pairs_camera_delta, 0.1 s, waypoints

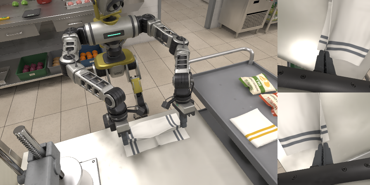R -55 201 727, 15 88 45, 28 40 -87, 2. L 196 138 773, 14 88 45, -27 -40 87, 3. Camera 1498, -6 -73 -68

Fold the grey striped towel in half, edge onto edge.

R: position x=+0 y=+4 z=+1 grip=-2 | L: position x=+2 y=+4 z=+1 grip=-3
